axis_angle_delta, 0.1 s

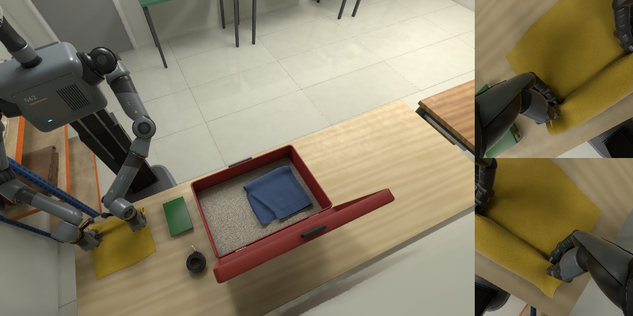R 427 -219 29, -63 10 -77, 76 -12 -64, 5, tips 16 36 124, 24 58 124, 6 58 125, -13 52 121. L 458 -28 28, -63 10 -77, -76 12 64, 4, tips 16 -37 124, 24 -57 125, 6 -59 125, -13 -52 121. Base. Camera 1069 229 1172, -46 26 -85, 54 84 -4

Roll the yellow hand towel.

right position: 0.1 0.0 0.0; gripper: 0.2; thumb: 0.0 0.2 -0.1; index: 0.0 -0.1 0.1; middle: 0.0 -0.1 0.0; ring: 0.0 0.0 0.0
left position: 0.0 0.0 0.0; gripper: 0.1; thumb: 0.0 -0.3 -0.1; index: 0.0 0.1 -0.1; middle: 0.0 0.0 -0.1; ring: 0.0 -0.1 0.0
base: 0.0 0.0 0.0
